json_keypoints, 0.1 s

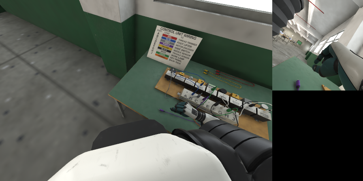R 215 -301 108, 52 67 -54, 29 45 84, 0, tips 15 38 124, 16 56 125, 6 43 74, -10 40 66, -22 39 60. Base. Head -12 57. Camera 69 -20 689, 50 -11 -86, -21 -98 0
{"arm": {"points": [153.1, -381.2, 171.7, 212.5, -305.7, 99.1, 218.2, -296.6, 116.0], "thumb": [15.1, 37.9, 124.3], "index": [16.5, 55.6, 125.2], "middle": [6.4, 43.3, 74.4], "ring": [-10.2, 40.0, 66.4], "little": [-21.6, 39.0, 59.7]}, "base": [0.0, 0.0, 0.000], "head": [-0.215, 1.002]}

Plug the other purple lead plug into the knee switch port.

{"arm": {"points": [156.5, -357.4, 176.3, 221.0, -283.6, 106.3, 223.6, -272.8, 123.0], "thumb": [15.0, 38.1, 123.9], "index": [16.4, 55.8, 125.3], "middle": [6.4, 43.3, 74.5], "ring": [-10.3, 40.0, 66.5], "little": [-21.0, 39.0, 60.1]}, "base": [0.1, 0.1, 0.000]}
